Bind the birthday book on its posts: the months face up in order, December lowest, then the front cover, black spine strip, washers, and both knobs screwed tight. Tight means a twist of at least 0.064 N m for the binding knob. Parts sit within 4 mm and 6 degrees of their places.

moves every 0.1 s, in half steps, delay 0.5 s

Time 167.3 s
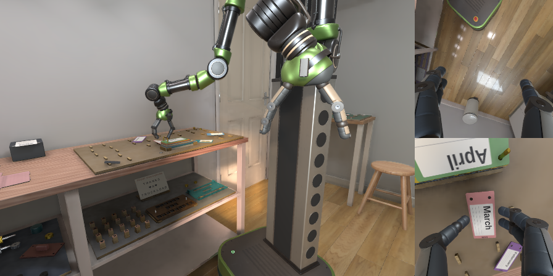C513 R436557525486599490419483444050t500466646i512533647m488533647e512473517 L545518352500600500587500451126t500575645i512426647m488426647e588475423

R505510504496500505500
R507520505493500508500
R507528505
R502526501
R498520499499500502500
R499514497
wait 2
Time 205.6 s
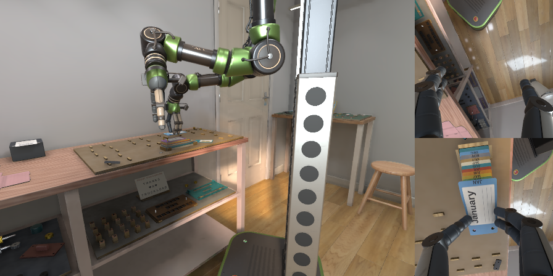C513 R453547504497600493564496423039t500470646i512526647m488526646e547472517 L462519400500600500527500404126t500575645i512426647m488426647e543475420

hold
hold
hold
hold
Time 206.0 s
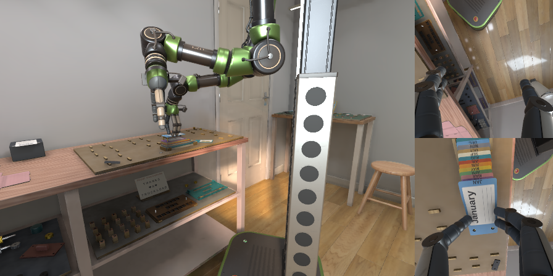C513 R452548503497600493564497423039t500470646i512526647m488526646e546472517 L462519400500600500527500404126t500575645i512426647m488426647e543475420

hold
R499498497
R495500496
hold
R498502499
R502504501
R502506501
R504510501
R504512501
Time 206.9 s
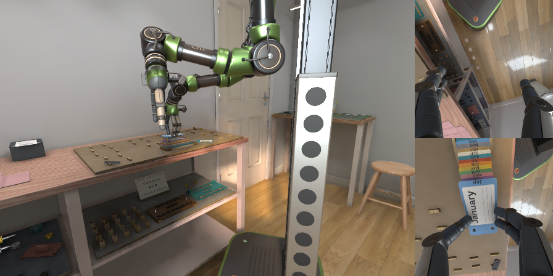C513 R452548503497600493564496423039t500470646i512526647m488526646e545472516 L462519400500600500527500404126t500575645i512426647m488426647e543475420

R502514501
R502514501
R502514501
R502510501
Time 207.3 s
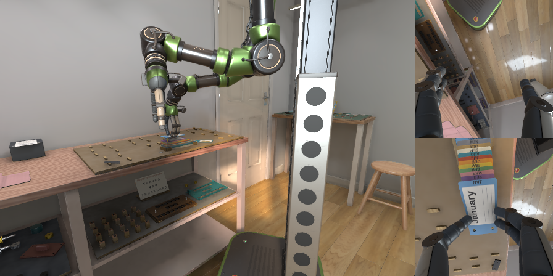C513 R451549503497600493564496423039t500470646i512526647m488526646e545472516 L462519400500600500527500404126t500575645i512426647m488426647e543475420

Rt500502500i500499500m500500499
Rt500497500i500505500m500505500
Rt500494500i500509500m500508500
Rt500493500
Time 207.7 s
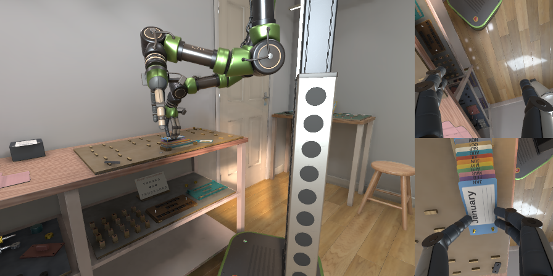C513 R451552503497600493564496423039t500470646i512526647m488526646e544471516 L462519400500600500527500404126t500575645i512426647m488426647e543475420

Rt500494500
Rt500495500
hold
hold
